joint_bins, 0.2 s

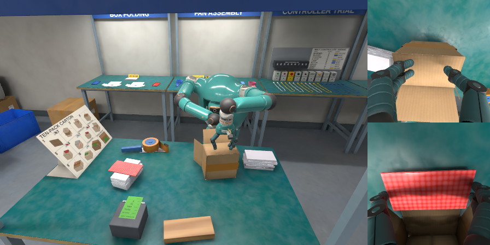R joints 116 9 -81 67 86 -81 -49, 468 177 25, 5 4 -100, -67 75 0, 126, tips 0 -87 138, 12 87 139, -12 86 139. L joints 119 67 -76 66 -75 101 -21, 604 299 202, -9 -6 -99, 66 -75 -2, 60, tips 0 39 146, 12 -37 147, -12 -38 146. Torso joints 376. Base. Camera 1373 611 765, -72 -52 -46, -58 81 -1

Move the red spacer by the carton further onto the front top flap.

126 121 127 117 126 130 122 255 128 128 128 128 128 128 128 128 128 128 128 128 128 128 128 128 121 128 128 128 128 128 128 128 128 128 128 128 128 128
